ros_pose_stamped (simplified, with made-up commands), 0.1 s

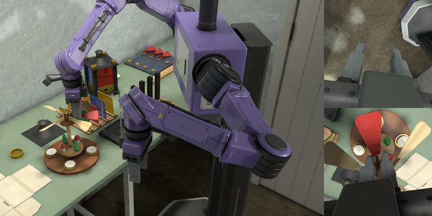R 508 27 197, -2 0 -100, 5 100 0, 13. L 330 430 271, 0 0 -100, -43 -90 0, 46. Base. Camera 400 1203 986, -14 -82 -55, -99 15 2
right_pose: {position: {x: 0.5081, y: 0.0266, z: 0.1970}, orientation: {x: -0.027, y: -1.000, z: 0.001, w: 0.011}}
right_gripper: {position: 0.0132}
left_pose: {position: {x: 0.3297, y: 0.4298, z: 0.2706}, orientation: {x: 0.975, y: -0.223, z: -0.001, w: 0.000}}
left_gripper: {position: 0.0458}
base: {forward: 0.0000, left: 0.0000, turn_left: 0.000}

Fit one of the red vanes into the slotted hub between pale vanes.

right_pose: {position: {x: 0.5082, y: 0.0266, z: 0.1967}, orientation: {x: -0.027, y: -1.000, z: 0.002, w: 0.011}}
left_pose: {position: {x: 0.3297, y: 0.4298, z: 0.2704}, orientation: {x: 0.975, y: -0.223, z: -0.002, w: 0.000}}
